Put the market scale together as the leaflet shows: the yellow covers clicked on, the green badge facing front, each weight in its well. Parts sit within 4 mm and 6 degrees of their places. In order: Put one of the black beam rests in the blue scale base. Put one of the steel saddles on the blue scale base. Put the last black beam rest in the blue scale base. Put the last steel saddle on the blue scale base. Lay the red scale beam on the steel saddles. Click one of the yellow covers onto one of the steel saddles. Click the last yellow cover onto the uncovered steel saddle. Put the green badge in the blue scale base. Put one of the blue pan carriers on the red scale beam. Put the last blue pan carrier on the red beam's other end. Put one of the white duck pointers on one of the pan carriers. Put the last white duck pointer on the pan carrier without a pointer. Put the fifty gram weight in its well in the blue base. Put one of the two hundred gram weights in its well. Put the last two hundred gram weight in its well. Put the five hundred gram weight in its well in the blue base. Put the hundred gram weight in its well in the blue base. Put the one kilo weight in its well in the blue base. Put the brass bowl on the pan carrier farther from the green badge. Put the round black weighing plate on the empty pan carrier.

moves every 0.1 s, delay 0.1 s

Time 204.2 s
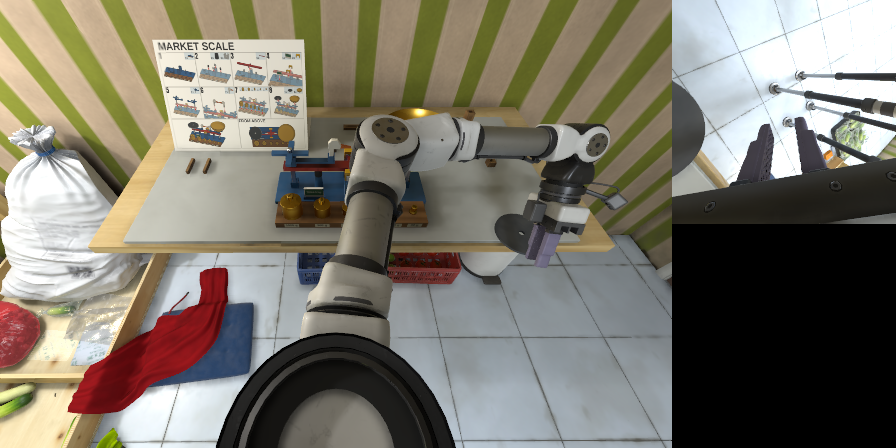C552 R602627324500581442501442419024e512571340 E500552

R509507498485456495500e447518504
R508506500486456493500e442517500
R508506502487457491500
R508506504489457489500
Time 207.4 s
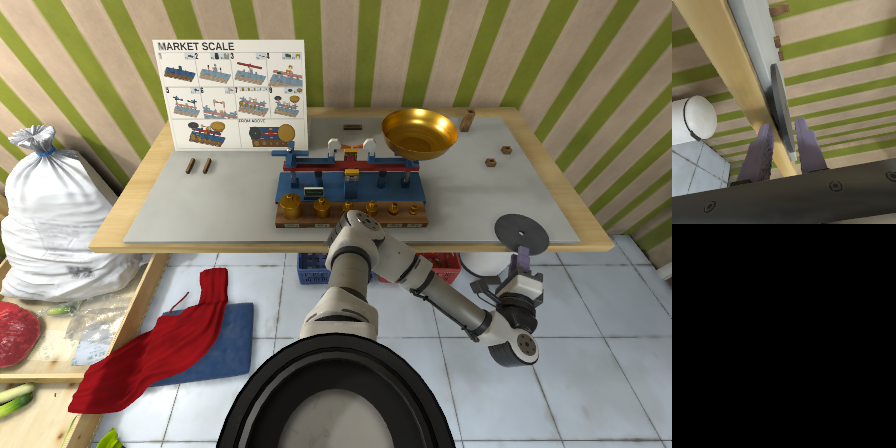C552 R610643342543500590499400501024e510613332 E500552

R503500506
hold
hold
R500500499500500500476
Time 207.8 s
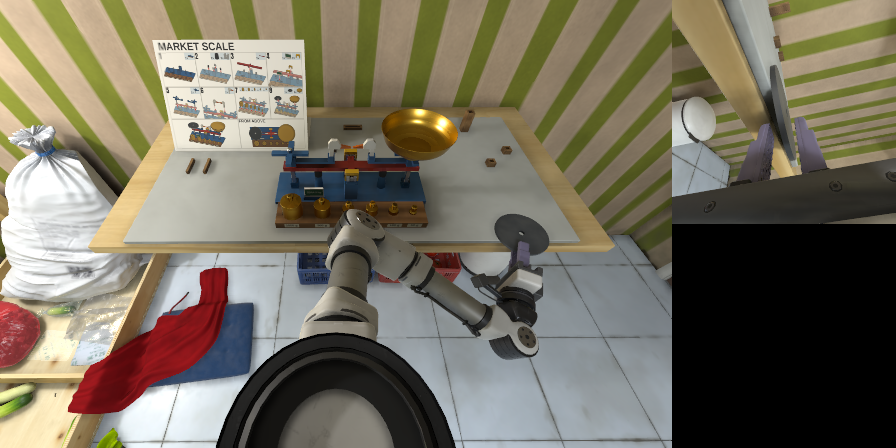C552 R611643344543500590499400501024e510613332 E500552

hold
hold
hold
hold
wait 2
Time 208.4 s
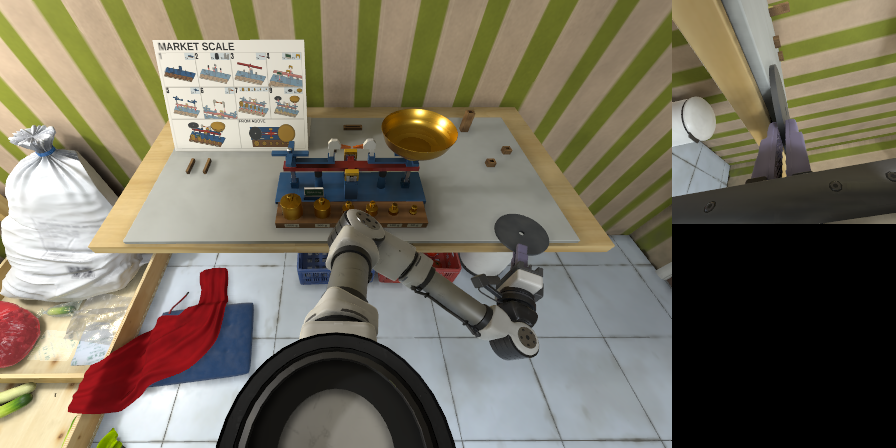C552 R611643344543500590499400501006e510613332 E500552

hold
R500489501500499500500
R499476501500498500500
R496456502501495499500e502485506
R493444502502491499500e506483507
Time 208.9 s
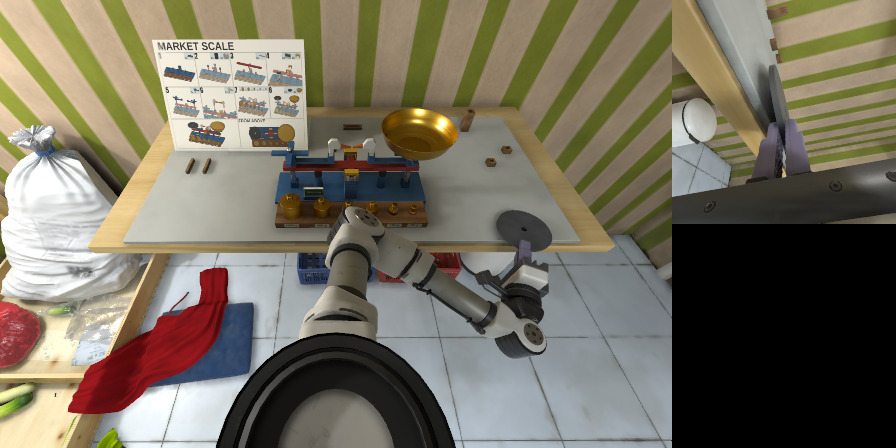C552 R610635344540502592500400502006e510610333 E500552

R488436504502488499500e510481506
R483437505502485499500e508491502
R477439507502483499500e504509496
R473445507502483499500e501540482
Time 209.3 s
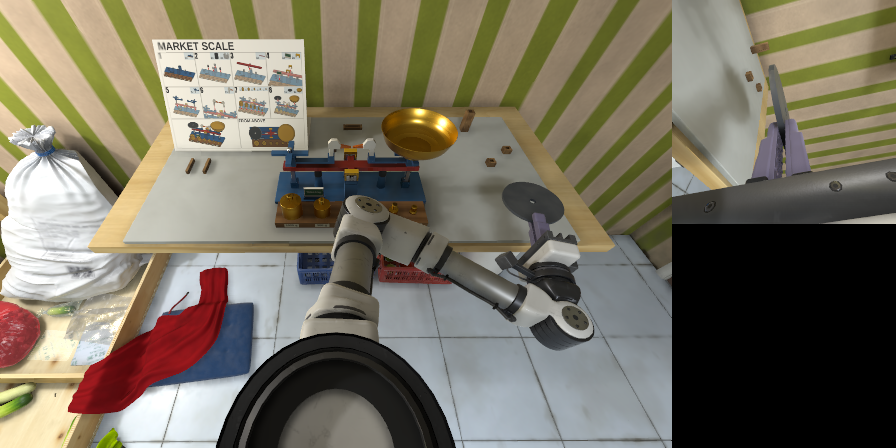C552 R604610346521502598500400502006e513608334 E500552

R466452510502482499500e501560470
R459458512502481500500e504562463
R453465514502479500500e506551464
R448469515502479500500e506538469
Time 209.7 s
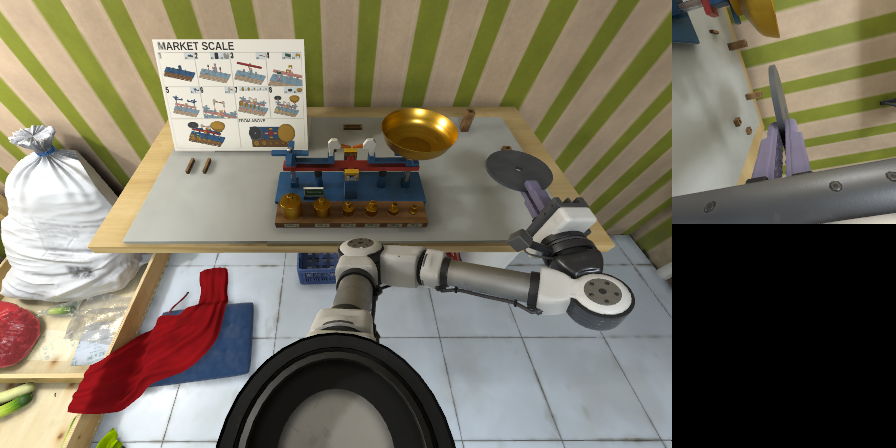C552 R588593351494502600499400502006e514630321 E500552

R443476515502478500500e502531473
R439481516502478500500e500529473
R435487517502478500500e498529470
R433492517502479500500e497529467
